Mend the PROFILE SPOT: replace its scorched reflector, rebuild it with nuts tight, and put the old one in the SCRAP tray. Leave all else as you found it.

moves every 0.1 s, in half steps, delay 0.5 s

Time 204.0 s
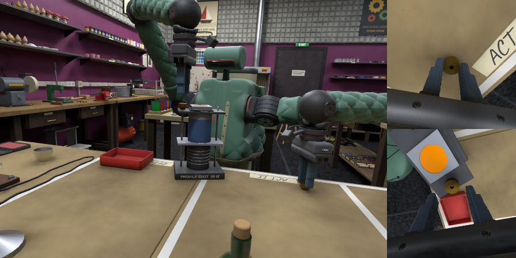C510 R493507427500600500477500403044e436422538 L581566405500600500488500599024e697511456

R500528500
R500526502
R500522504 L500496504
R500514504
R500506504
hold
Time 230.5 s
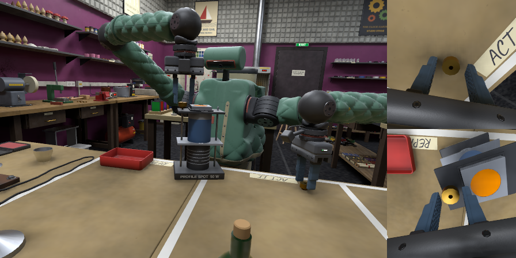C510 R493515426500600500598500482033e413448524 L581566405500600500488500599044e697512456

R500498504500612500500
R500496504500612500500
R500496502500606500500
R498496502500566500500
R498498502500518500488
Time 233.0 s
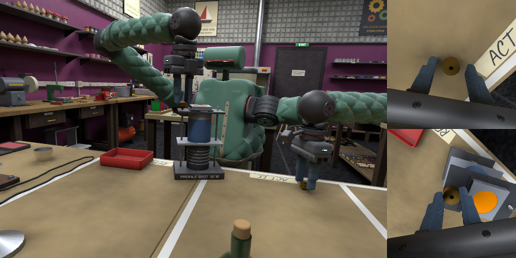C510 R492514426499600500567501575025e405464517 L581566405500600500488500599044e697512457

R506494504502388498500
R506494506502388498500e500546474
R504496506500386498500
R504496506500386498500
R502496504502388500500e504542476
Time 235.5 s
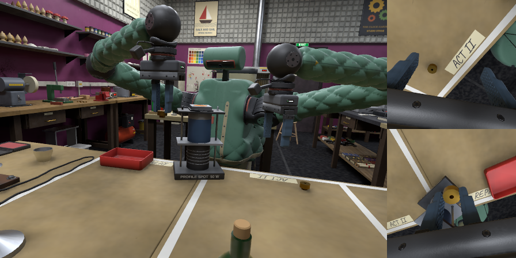C510 R478522405500600500413500549024e404484506 L555534413500600500488500599096e675485444

R461566449498550500500 L412444530e413450480
R463568452498546500500 L412450528e411454482
R465570454500542500500 L414456529e411460484
R470566460500536502500 L420466527e417468487
R478560473498528502500 L432482524e429480487
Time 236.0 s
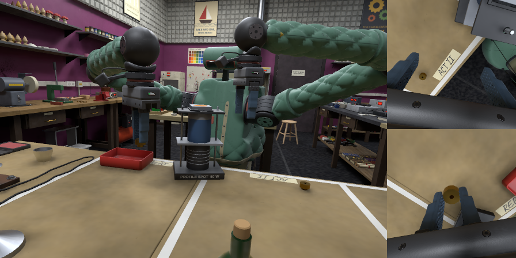C510 R465541388500600500450500587024e406492500 L530516421500600500488500599096e655469439

R487544483498518500500 L457502517
R493534492498512500500 L477512513
R498524498 L492510507
R500514502
R500504504
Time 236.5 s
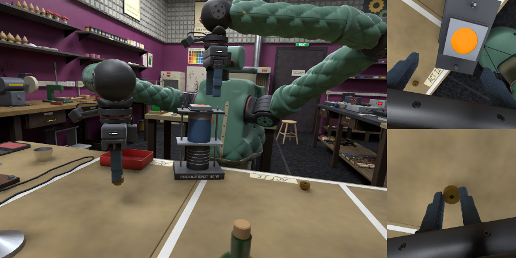C510 R457558377500600501482499598024e410501494 L511507426500600500488500599096e635457437

hold
hold
hold
R498500502502500500520 L498514500
L498532500
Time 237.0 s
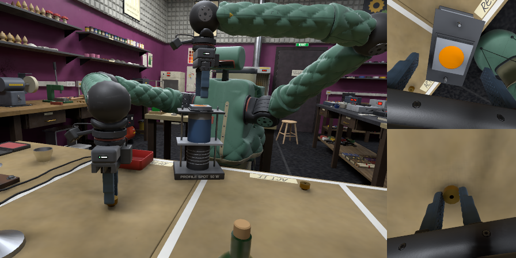C510 R456566374499600499489501599024e410504494 L506509428500600500488500599096e632457436

L498542500e491520483
L500540502e491516485
L500530504
L500520504
R500496504 L500508504
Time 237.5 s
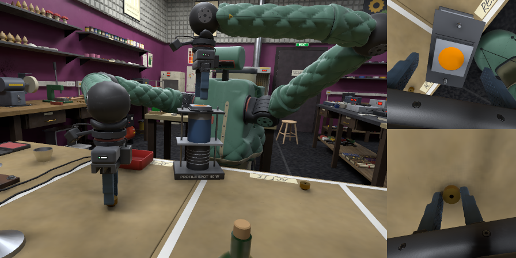C510 R456566374500600500489499599045e411505493 L506512428500600500488500599096e632459435

hold
L498498502
L498496502500498500477
hold
hold
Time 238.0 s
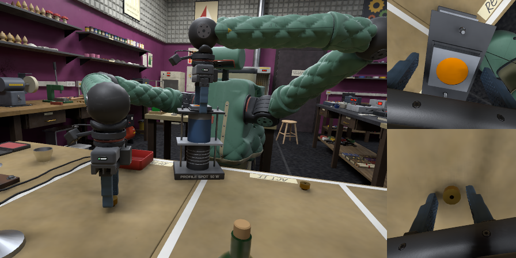C510 R456566374499600500489500599044e411505493 L506520427500600500488500599096e632461433

L500498504
hold
L500498502500500500491
hold
hold
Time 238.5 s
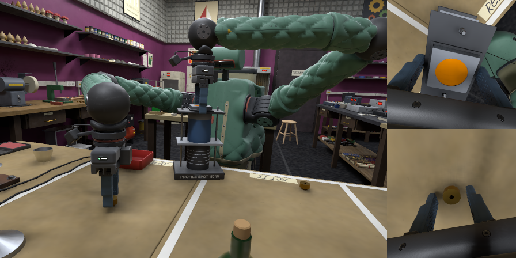C510 R456566374499600500489500599044e411505493 L506520427500600500487500599079e632461433

L500478502
L500458502
L500438494e492486505
L503436482e492486507
L509458460e494502498
L514490439e497522486
L517522421e499534478
R500496502 L520544413e500542474
R500476504 L520558413e498544474
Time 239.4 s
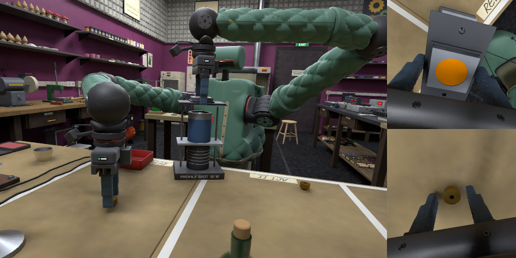C510 R456566374500600500489500599044e411505493 L507509424500600500487500599079e632458435

R502452506 L517564419e496546474
R511424517 L517566423e494546474
R520408527498500500540 L517568425e492546473
R532404536498500500540 L517572427e488550471
R539406545500500500540 L517576429e486548473
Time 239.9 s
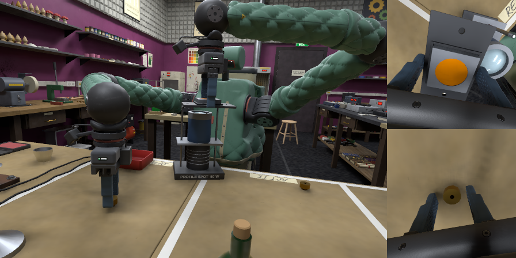C510 R456565374500600501489499599044e411504493 L511517404500600501487499599079e635465432

R547412551502500500524 L517578429e484544475
R549420555 L514578433e482546475
R552420559 L512580437e478550473
R554424564 L512582441e478550475
R556430564 L511572455e477546477
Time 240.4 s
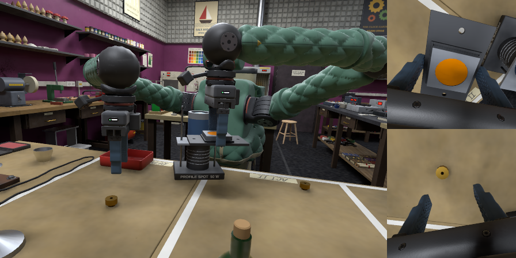C510 R462543381499600499489501599084e410492498 L516537384500600501487499599079e635476427

R560432566 L508564464e477538481
R564436570 L503548478
R564442570e509472509 L501534490
R566448572e512470507 L500522498
R567454574e512474507 L500514502
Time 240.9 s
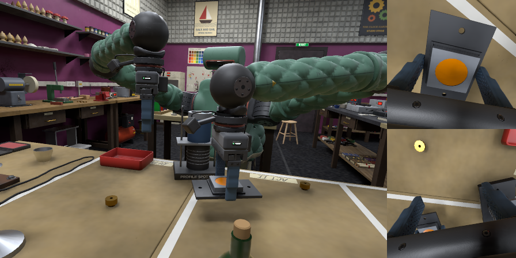C510 R476524396499600500489500599090e409480504 L520559367500600501487499599079e633487422

R567468576e510482505 L500506502
R566484572e510488501
R554508560500498498500
R537528542
R520536525
